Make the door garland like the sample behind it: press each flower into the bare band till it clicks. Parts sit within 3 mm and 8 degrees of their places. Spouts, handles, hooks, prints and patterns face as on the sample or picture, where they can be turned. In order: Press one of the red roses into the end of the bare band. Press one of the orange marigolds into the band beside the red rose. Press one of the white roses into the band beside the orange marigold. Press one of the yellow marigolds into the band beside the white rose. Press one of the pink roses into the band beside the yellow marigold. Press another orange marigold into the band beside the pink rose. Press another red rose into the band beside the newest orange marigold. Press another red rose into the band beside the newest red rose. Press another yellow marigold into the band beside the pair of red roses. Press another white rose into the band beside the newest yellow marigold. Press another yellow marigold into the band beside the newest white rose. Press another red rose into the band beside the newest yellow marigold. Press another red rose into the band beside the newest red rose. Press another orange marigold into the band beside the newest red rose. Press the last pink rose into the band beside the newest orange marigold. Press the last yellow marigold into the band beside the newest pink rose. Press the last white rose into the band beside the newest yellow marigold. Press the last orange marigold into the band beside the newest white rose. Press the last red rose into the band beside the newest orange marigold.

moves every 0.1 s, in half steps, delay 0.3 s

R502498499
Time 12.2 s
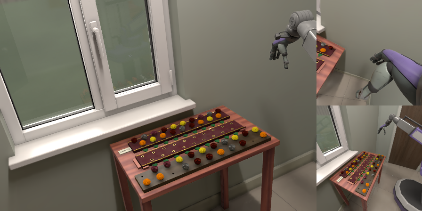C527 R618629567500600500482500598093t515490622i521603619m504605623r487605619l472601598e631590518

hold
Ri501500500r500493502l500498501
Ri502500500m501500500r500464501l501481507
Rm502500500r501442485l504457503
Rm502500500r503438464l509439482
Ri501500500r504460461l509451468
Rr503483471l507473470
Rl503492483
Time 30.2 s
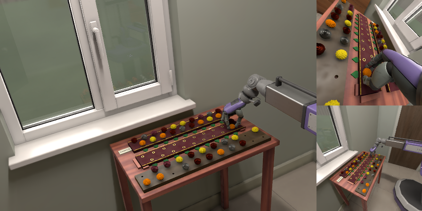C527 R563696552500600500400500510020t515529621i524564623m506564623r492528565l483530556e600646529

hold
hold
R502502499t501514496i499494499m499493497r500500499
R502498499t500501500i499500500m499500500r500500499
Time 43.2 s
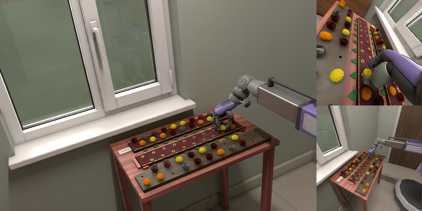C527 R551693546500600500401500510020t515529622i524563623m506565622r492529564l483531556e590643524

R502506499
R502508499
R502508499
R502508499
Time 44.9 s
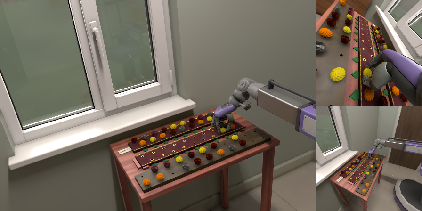C527 R551696546500600500401500510024t515527622i524565623m506566623r492529565l483531556e590645524

R468470472t500491500i500512500m500510500r499501506l500500510
R450476459l500500506
R433486446t501497500m501504500r500500505l500501508
R425494439r500500505
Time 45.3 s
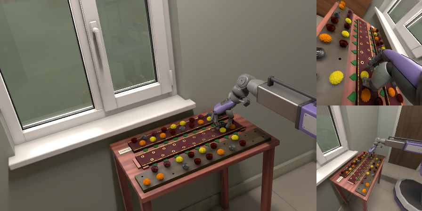C527 R549690545500600500401500510035t514522622i524572623m506573623r492529568l483531559e587640522

R419498434l500501506
R419498434r500501503l500501502
R420498436l500501502
R418498435l500501502
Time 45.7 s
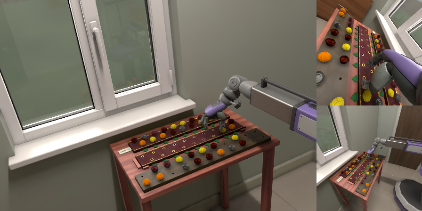C527 R535687534500600500401500510046t515517622i524578623m506578623r492530575l482531568e574639512

R418498435
R418498435
R419498434
R419498434
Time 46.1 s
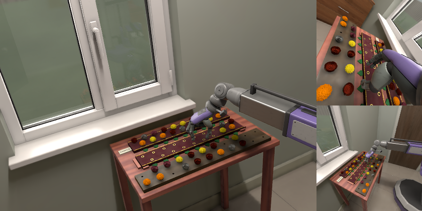C527 R518687520500600501401500510046t515517622i524578623m507578623r492531578l482532570e560639500

R419498434
R420498436
R427500442
R438502451
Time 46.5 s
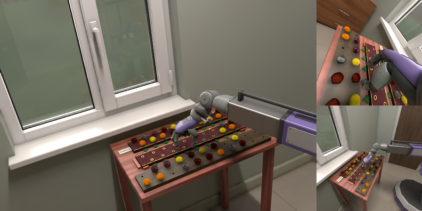C527 R501687507500600501401500510046t515517622i524578623m507578623r492531578l482532570e546639489

R459504464
R478506481
R491504493
hold
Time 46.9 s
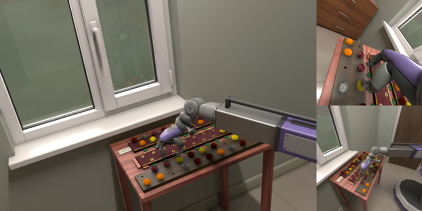C527 R486688496500600500401500510046t515517622i524578623m507578623r492531578l482532570e534639481

hold
hold
R502510499t500503500i500496500m500497500
R500524500t500506500i500493500m500494500
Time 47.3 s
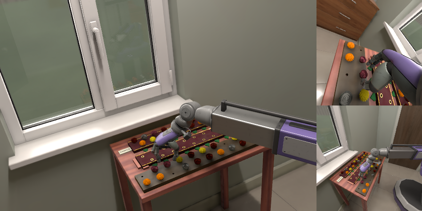C527 R484689494500600500401500510046t515517622i524578623m507578623r492531578l482532570e533640480

R500528500t500509500i500490500m500490500
R500522500t500511500i500489500m500489500
R502512499t500510500m500489500
R502504499t500509500i500494499m500496500
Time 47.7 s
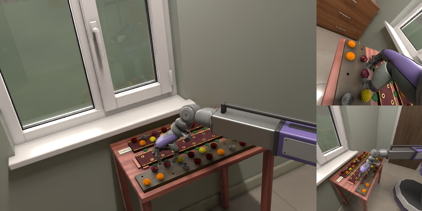C527 R484693494500600500401500510035t515522622i524572623m507572623r492531578l482532570e533643480

Rt500501499i499497499m500499499
Rt501508497i499494499m499496498r500500498l501500498
Rt502514494i498491498m499492497r500499496l502499496
R502498499t502517494i498490498m499491497
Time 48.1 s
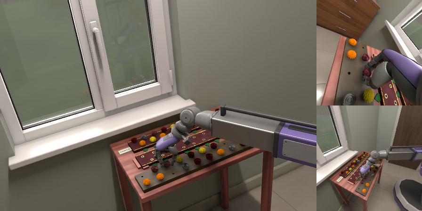C527 R484695494500600500401500510023t515528623i524565623m507566623r492531578l482532570e533645480

R502488499t502517494i498489497m500491497r500499496l502499496
R503474501t501511496i499492498m500494498r500499496l501499496
R508460505r500499496l501499496
R516454513t501512497r500499496l501499496
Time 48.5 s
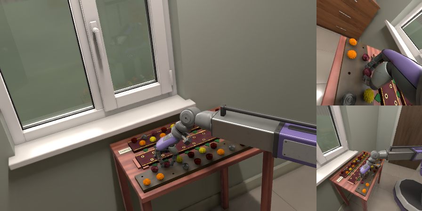C527 R484695494500600500401500510021t515529621i524564623m506565622r492530574l483531566e533645480

R530462529i499493499r500499496l501500496
R545474545r500499496
R561488558r500499496l500500498
R569494568r500500496l500500498
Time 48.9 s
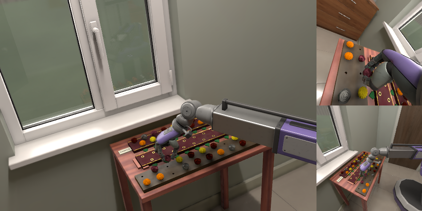C527 R487687497500600500401500510021t515528622i524564623m506565622r492529570l484530561e535638483

R573498573
R573498573
R573498573t501513496r499500497l500501499
R575498572
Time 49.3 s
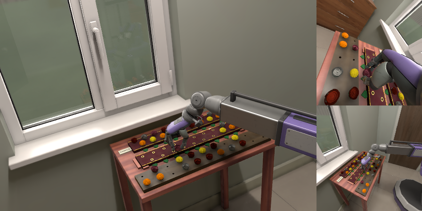C527 R500685510500600500400500510021t515528622i524563623m506565622r492528566l483530558e546637494

R575498572
R573498573
R572498571
R573498573
